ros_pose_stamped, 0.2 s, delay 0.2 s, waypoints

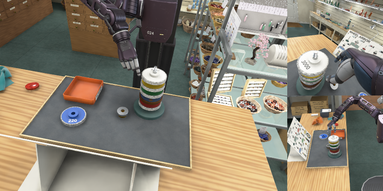R 547 -38 221, -6 36 -93, 94 33 6, 31, tips 12 9 105, 13 70 105, 5 37 63, -8 34 55, -18 33 50. Base. Camera 1192 36 661, -75 -4 -66, -14 99 10
pose: {position: {x: 0.5475, y: -0.0379, z: 0.2207}, orientation: {x: -0.563, y: -0.805, z: -0.133, w: 0.132}}
gripper: {position: 0.0312}
thumb: {thumb_x: 0.0124, thumb_y: 0.0093, thumb_z: 0.1048}
index: {index_x: 0.0126, index_y: 0.0697, index_z: 0.1053}
middle: {middle_x: 0.0051, middle_y: 0.0366, middle_z: 0.0625}
ring: {ring_x: -0.0083, ring_y: 0.0338, ring_z: 0.0553}
little: {little_x: -0.0182, little_y: 0.0326, little_z: 0.0502}
base: {forward: 0.0000, left: 0.0000, turn_left: 0.000}

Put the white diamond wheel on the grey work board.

pose: {position: {x: 0.5342, y: -0.0028, z: 0.2366}, orientation: {x: -0.656, y: -0.712, z: -0.179, w: 0.178}}
thumb: {thumb_x: 0.0125, thumb_y: 0.0090, thumb_z: 0.1048}
index: {index_x: 0.0127, index_y: 0.0698, index_z: 0.1053}
middle: {middle_x: 0.0051, middle_y: 0.0365, middle_z: 0.0629}
ring: {ring_x: -0.0083, ring_y: 0.0339, ring_z: 0.0551}
little: {little_x: -0.0180, little_y: 0.0326, little_z: 0.0504}
base: {forward: -0.0002, left: -0.0002, turn_left: -0.001}
